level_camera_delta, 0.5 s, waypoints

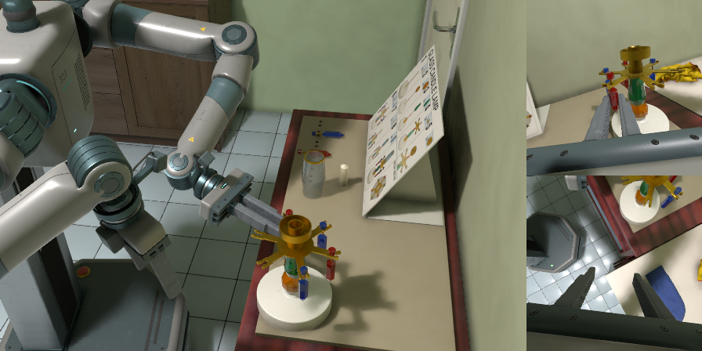R -191 742 664, 14 98 15, 69 1 -72, 75. L 23 845 871, 83 21 -51, -52 0 -85, 17. Camera 988, -1 63 78, 100 2 0

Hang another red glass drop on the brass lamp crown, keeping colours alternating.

R500500500 L544505492500500500496
